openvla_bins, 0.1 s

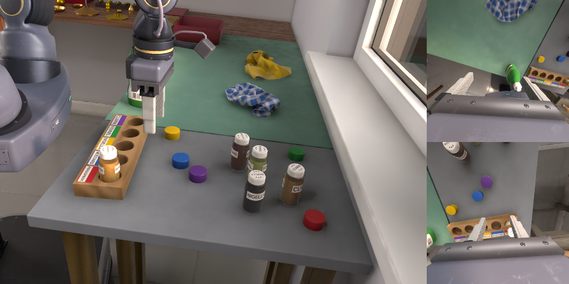R -109 -44 663, -9 85 52, -12 51 -85, 53. L -111 -416 957, -9 85 52, 13 52 -84, 110. Base. Camera 1259, 8 -85 -52

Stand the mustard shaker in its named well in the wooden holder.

145 128 136 126 139 135 124 128 128 128 128 128 128 255 128 128 128
